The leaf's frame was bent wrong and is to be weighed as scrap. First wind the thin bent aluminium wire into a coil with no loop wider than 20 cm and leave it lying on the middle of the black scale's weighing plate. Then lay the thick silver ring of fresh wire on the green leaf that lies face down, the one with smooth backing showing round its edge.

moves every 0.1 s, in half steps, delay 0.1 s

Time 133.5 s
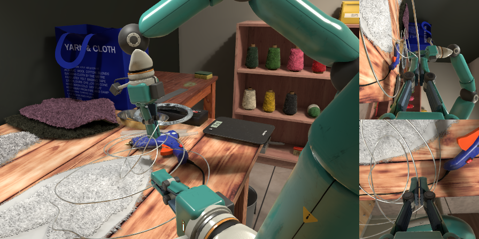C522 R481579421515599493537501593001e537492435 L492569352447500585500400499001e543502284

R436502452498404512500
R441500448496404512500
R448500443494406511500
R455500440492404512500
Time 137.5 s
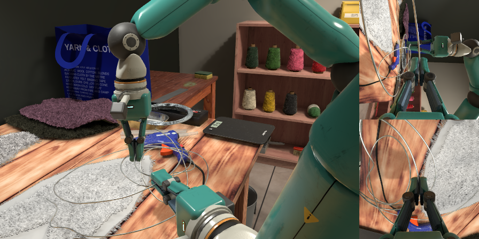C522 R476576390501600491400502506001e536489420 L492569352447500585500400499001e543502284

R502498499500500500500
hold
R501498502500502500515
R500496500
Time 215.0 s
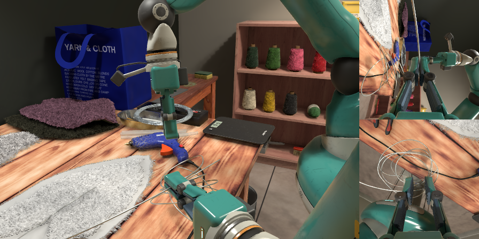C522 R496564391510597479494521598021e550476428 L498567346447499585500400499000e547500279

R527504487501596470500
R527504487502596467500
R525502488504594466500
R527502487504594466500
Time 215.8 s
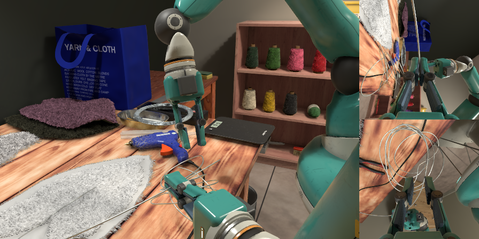C522 R508568384517592466598490519021e552475430 L498567346447499585500400499000e547500279

R518528486
R510514494
hold
hold
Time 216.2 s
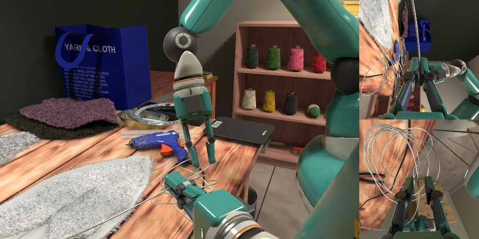C522 R512575381517592464598484506021e551476429 L498567346447499585500400499000e547500279

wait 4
R500498500500500500480
hold
hold
hold
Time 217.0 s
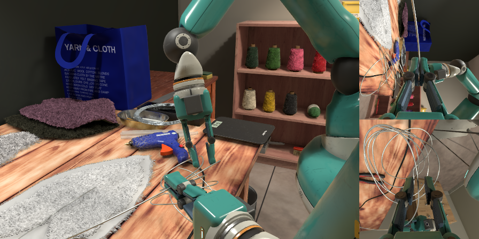C522 R512575381517592464598484506017e550476429 L498567346447499585500400499000e547500279

hold
hold
hold
hold
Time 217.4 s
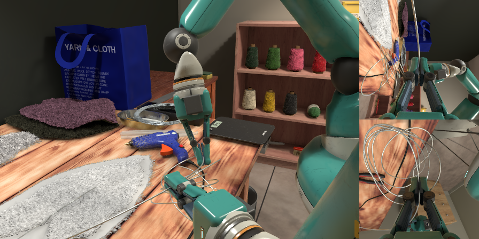C522 R512575381517592464598484506000e550476429 L498567346447499585500400499000e547500279

hold
L502496499500500500513
hold
hold
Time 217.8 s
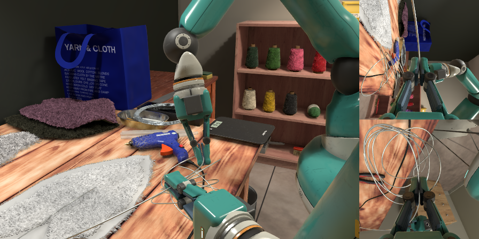C522 R512575381517592464598484506000e550476429 L498567346447499585500400499004e547500279

hold
hold
hold
R501498504 L501498502
R501500519501490502500 L501498502498500501500
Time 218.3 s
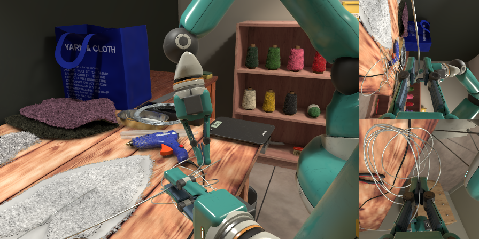C522 R512575381517592464598484506000e550476429 L498567346447499585500400499014e547500279

R496500540500478504500 L499498503497500499500
R490500562503466507500 L498498505
R483498578506458510500 L495498509
R475496583507456512500 L494498511
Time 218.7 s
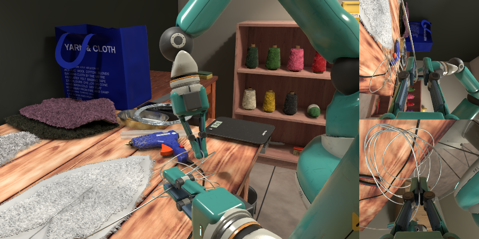C522 R510576392520593469596488525000e550477432 L498567347447500585500400500014e547499279

R468494583510456513500 L494498513
R466492582510456515500 L492496514
R463492581510458515500 L492494514
R458494579508458516500 L494496511
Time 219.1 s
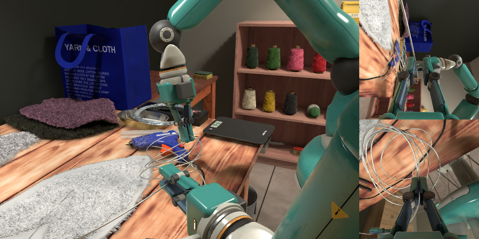C522 R504575408519596480586494551000e550478437 L496567350448500585500400500014e546499282

R456496573506460515500 L495496509
R462500556502466510500 L498496505
R472502537500474506500
R484500519
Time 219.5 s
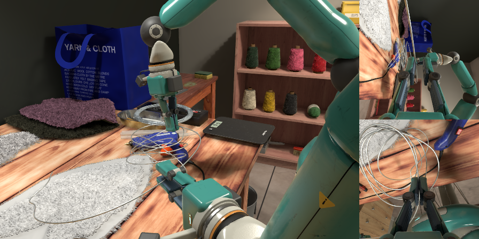C522 R495575423514598488567500574000e548481441 L495566352447500585500400500014e545499283

R496498506501496502500
hold
hold
hold
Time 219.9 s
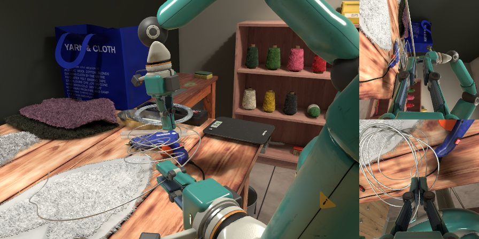C522 R492575426513598489563501578000e547483441 L495566352447500585500400500014e545499283

hold
L501496502
hold
L500498500500500500486
